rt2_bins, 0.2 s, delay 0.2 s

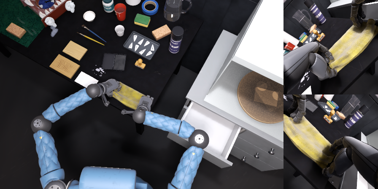R 641 -73 210, 0 0 -100, 98 -20 0, 60, tips 17 8 123, 27 85 124, 6 85 124, -16 85 121. L 710 107 211, 0 0 -100, -82 58 0, 33, tips 17 -22 123, 26 -71 125, 6 -72 125, -15 -71 121. Camera 219 -129 1598, 34 5 -94, 13 -99 -1

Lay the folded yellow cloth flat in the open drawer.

0 127 129 129 128 128 128 95 128 128 128 128 128 128 128 128 128 128 128 128 126 128 128 128 128 128 168 128 128 128 128 128 128 128 128 128 128 128 128
